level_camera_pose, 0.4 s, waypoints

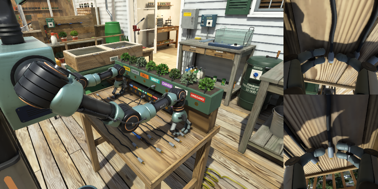R 203 625 707, 15 98 -15, 87 -6 48, 24, tips 0 -21 129, 12 20 130, -12 20 131. L -202 625 1196, -10 98 18, -67 6 -74, 24, tips 0 21 129, 12 -20 130, -12 -20 131. Base. Camera 629, -1 47 89, 100 3 0
R551656427515598485587494548024t500500500i500500500m500500500 L449656549490598518433506426024t500500500i500500500m500500500 B500500500

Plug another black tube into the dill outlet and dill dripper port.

R551657427515598485587494548023t500502500i500498501m500498500 L449657549490598518433506426023t500498500i500502500m500502500
